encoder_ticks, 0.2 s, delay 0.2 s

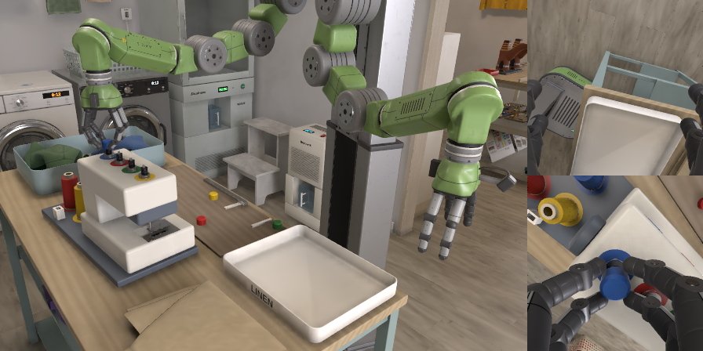R joints -20 44 22 41 128 137 -10, 632 9 1044, 0 0 -100, -93 37 0, 14, tips 18 -15 146, 18 15 146, -18 15 146, -18 -15 147. L joints 95 -20 72 62 118 150 -124, 47 587 997, 0 0 -100, 84 55 0, 126, tips 18 74 147, 18 -74 147, -18 -74 147, -18 74 147. Torso joints 809. Base. Camera 619 1169 1422, -31 -87 -39, -94 33 1
1815,2553,2299,2514,3504,3610,1937,14,18,-15,146,18,15,146,-18,15,146,-18,-15,147,3131,1816,2867,2753,3393,3755,640,126,18,74,147,18,-74,147,-18,-74,147,-18,74,147,809,0,0,2048

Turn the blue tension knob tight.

1816,2521,2392,2430,3536,3565,1340,14,18,-15,147,18,15,146,-18,16,147,-18,-16,146,3131,1816,2867,2753,3393,3755,640,126,18,74,147,18,-74,147,-18,-74,147,-18,74,147,809,0,0,2048
